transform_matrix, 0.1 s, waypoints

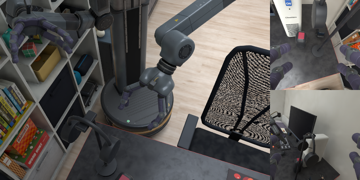R 356 -520 1278, 99 10 -7, 12 -95 28, 151, tips 22 -87 176, 22 87 176, -22 87 176, -22 -87 176. L 618 -302 1106, 19 -60 -77, -85 -50 18, 101, tips 22 61 176, 22 -60 176, -22 -60 176, -22 60 176. Camera 997 -499 1810, -54 26 -80, 44 90 0
right matrix: 0.039 0.115 0.993 0.356 0.286 -0.953 0.099 -0.520 0.957 0.280 -0.070 1.278; gripper: 0.151; thumb: 0.022 -0.087 0.176; index: 0.022 0.087 0.176; middle: -0.022 0.087 0.176; ring: -0.022 -0.087 0.176
left matrix: 0.493 -0.848 0.193 0.618 -0.622 -0.499 -0.603 -0.302 0.608 0.177 -0.774 1.106; gripper: 0.101; thumb: 0.022 0.061 0.176; index: 0.022 -0.060 0.176; middle: -0.022 -0.060 0.176; ring: -0.022 0.060 0.176

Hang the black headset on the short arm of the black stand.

right matrix: 0.039 0.115 0.993 0.356 0.286 -0.953 0.099 -0.521 0.958 0.280 -0.070 1.278
left matrix: 0.495 -0.848 0.189 0.618 -0.623 -0.498 -0.603 -0.304 0.606 0.181 -0.775 1.106; gripper: 0.151; thumb: 0.022 0.087 0.176; index: 0.022 -0.088 0.176; middle: -0.022 -0.087 0.176; ring: -0.022 0.087 0.176
